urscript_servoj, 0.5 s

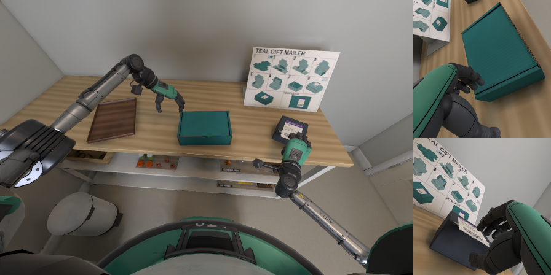R joints -16 41 -23 117 -65 -64 101, 441 -324 83, 67 -36 -64, 56 -32 77, 37, tips 15 21 125, 21 73 126, 4 73 125, -13 73 121, -27 75 109. L joints 59 36 -49 71 82 -79 -57, 566 190 134, 2 12 -99, -21 97 12, 74, tips 15 -2 124, 21 -92 125, 4 -91 125, -13 -92 122, -28 -93 108. Torso joints 313. Base. Head 2 50. Camera 102 4 560, 60 3 -80, 4 -100 0
servoj([-0.2868, 0.7234, -0.4067, 2.0428, -1.1388, -1.1101, 1.7544]) # right
rq_move(158) # right
set_thumb([0.015, 0.021, 0.125]) # right
set_index([0.021, 0.073, 0.126]) # right
set_middle([0.004, 0.073, 0.125]) # right
set_ring([-0.013, 0.073, 0.121]) # right
set_little([-0.027, 0.075, 0.109]) # right
servoj([1.0340, 0.6269, -0.8484, 1.2408, 1.4252, -1.3743, -0.9922]) # left
rq_move(57) # left
set_thumb([0.015, -0.002, 0.124]) # left
set_index([0.021, -0.092, 0.125]) # left
set_middle([0.004, -0.091, 0.125]) # left
set_ring([-0.013, -0.092, 0.122]) # left
set_little([-0.028, -0.093, 0.108]) # left
set_torso([0.313])
set_base([0.000, 0.000, 0.0000])
set_head([0.0434, 0.8727])

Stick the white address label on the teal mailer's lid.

servoj([-0.2033, 0.7183, -0.3810, 1.9657, -1.0786, -1.0455, 1.7391]) # right
rq_move(200) # right
set_thumb([0.015, 0.030, 0.125]) # right
set_index([0.021, 0.062, 0.126]) # right
set_middle([0.004, 0.064, 0.125]) # right
set_ring([-0.013, 0.065, 0.121]) # right
set_little([-0.027, 0.067, 0.109]) # right
servoj([1.0323, 0.6292, -0.8477, 1.2452, 1.4258, -1.3734, -0.9920]) # left
rq_move(58) # left
set_index([0.022, -0.091, 0.126]) # left
set_ring([-0.013, -0.093, 0.122]) # left
